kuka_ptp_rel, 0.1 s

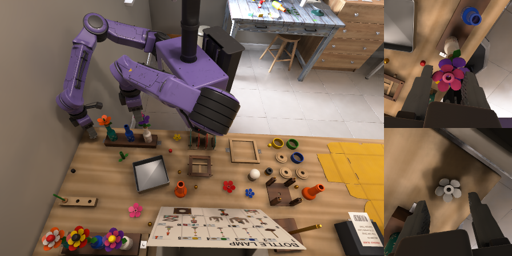R joints 115 21 52 90 -43 -75 62, 530 -95 58, 0 0 -100, 23 -97 0, 52. L joints 153 33 62 127 -15 -88 87, 313 74 246, 0 0 -100, -20 -98 0, 40. Torso joints 649. Base. Camera 382 580 833, -32 -49 -81, -87 48 5

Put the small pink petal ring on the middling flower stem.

L: PTP_REL {A1 0.03, A2 -0.22, A3 0.25, A4 0.55, A5 -0.14, A6 0.59, A7 0.38}
L: GRIP(38.1)
